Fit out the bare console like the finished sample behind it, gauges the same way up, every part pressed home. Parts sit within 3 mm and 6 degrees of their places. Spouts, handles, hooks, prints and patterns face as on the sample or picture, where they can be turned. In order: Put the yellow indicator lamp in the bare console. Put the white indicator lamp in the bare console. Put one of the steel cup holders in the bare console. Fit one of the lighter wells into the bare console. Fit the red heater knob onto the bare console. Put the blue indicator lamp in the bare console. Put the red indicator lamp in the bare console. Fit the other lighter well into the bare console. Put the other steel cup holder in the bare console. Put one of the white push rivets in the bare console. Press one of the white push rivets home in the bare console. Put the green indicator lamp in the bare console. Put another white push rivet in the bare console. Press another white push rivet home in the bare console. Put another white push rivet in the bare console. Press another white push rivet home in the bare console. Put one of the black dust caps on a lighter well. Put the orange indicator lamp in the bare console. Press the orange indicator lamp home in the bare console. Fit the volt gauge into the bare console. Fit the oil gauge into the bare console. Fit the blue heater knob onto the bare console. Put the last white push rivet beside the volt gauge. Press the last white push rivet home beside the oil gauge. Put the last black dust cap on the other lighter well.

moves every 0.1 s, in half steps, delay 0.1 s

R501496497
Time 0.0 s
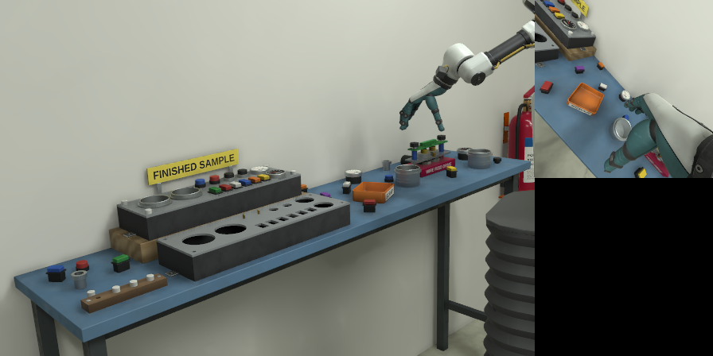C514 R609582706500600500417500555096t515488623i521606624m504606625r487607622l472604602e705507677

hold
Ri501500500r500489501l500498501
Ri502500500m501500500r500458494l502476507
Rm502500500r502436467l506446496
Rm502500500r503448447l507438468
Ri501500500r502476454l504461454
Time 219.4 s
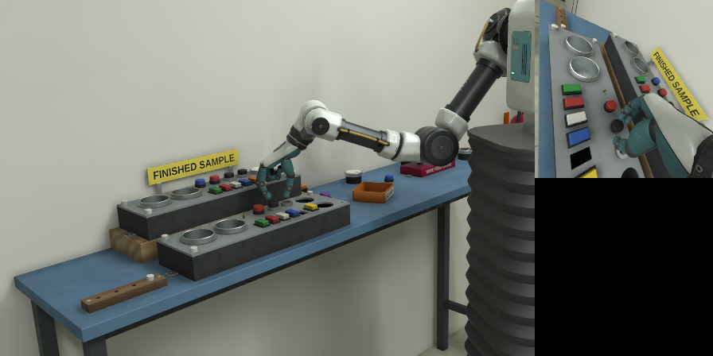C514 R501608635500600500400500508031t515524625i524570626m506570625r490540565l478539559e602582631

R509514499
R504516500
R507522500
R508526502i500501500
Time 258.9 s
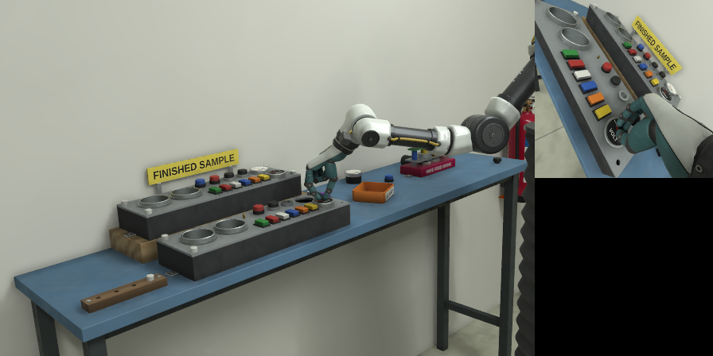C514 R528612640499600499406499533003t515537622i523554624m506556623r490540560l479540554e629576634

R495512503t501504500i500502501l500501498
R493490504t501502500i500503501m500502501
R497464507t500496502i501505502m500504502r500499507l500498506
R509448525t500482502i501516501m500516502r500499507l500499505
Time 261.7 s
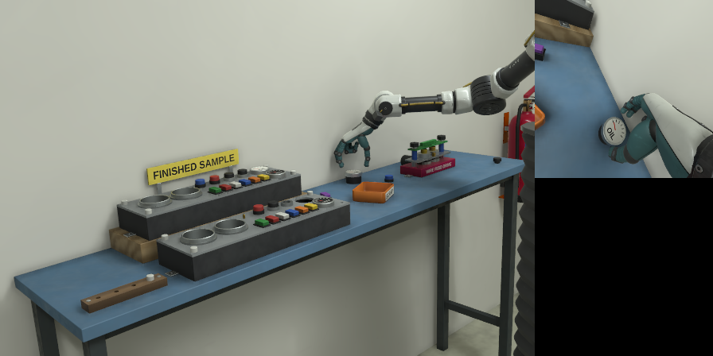C514 R563618750500600500402500521066t515506624i524587626m506588625r490540566l479539560e661562714

hold
hold
R502504499
R501512497
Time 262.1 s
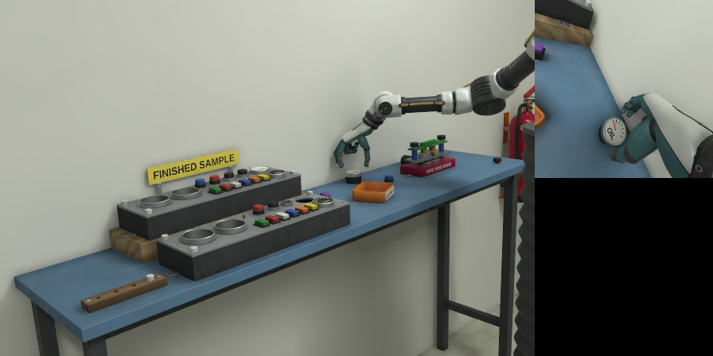C514 R563618751500600500402500521066t515506624i524587626m506588625r490540566l479539560e660563714

R501518497
R501520497
R501518497
R501510497
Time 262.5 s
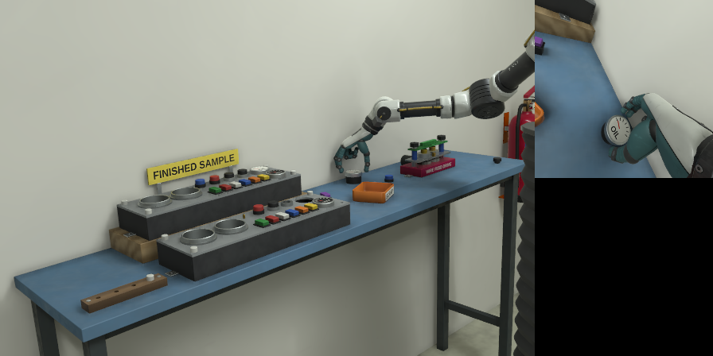C514 R563623751500600500402500521066t515506624i524587626m506588625r490540566l479539560e659565711

hold
R503498498
Rt500507500i500495500m500494500
Rt500513500i500488500m500488500
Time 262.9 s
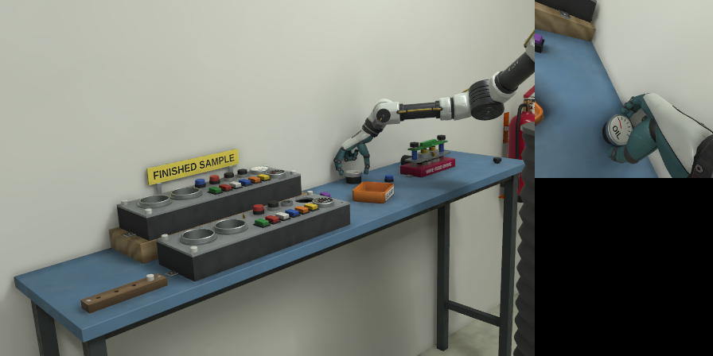C514 R563624751500600500402500521065t515507624i524587626m506587625r490540566l479539560e659565711

Rm500488500
Rt500502500i500499500m500499500
Rt500509499i499499500m500498499r500500498l500501499
R502498496t501518497i499495499m500495498r500500497l501500497
Rt501521497i499491499m500491498
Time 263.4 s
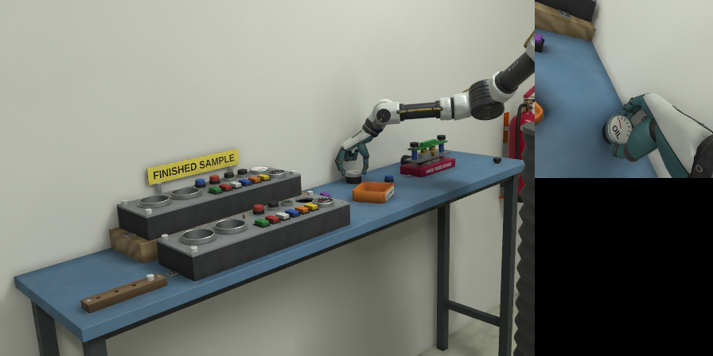C514 R563624751500600500402500521051t515515624i523581626m506580625r490540564l479539558e659565711

Rt502522496i499488498m500488497r500500497l501501497
R501496497i499487498r500500497l501501497
hold
Rr500500497l500500498
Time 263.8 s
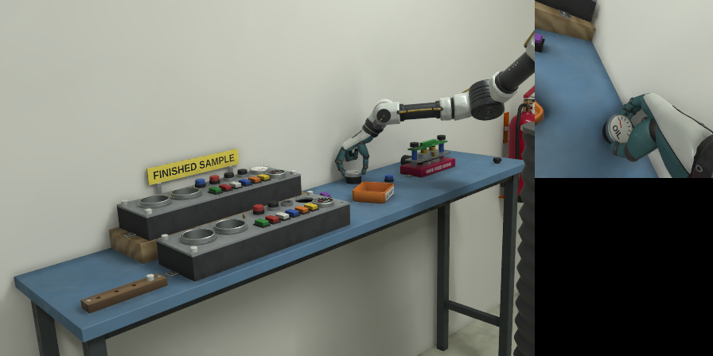C514 R563624751500600500402500521049t515515624i524580625m506579625r490540561l479540555e659565711

R502494496
R501484494r500501497l500500498
R499470487
R490458459
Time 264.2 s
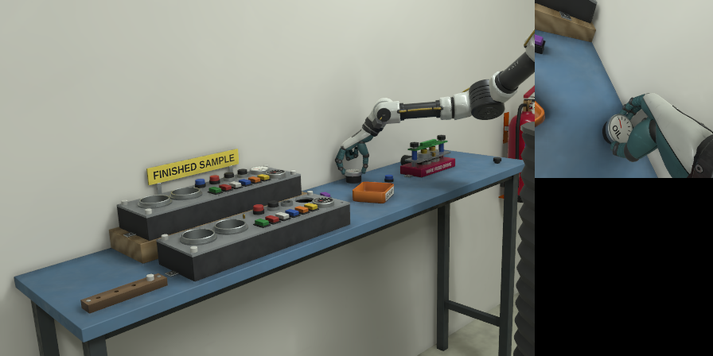C514 R563621749500600500402500522049t515515624i524580625m506579625r491541558l479540553e660565712

R480454429500502500500m500489498r499501499l500501499
R476460411
R470466403500502500500
R468472402500504500500r500501499l500501499
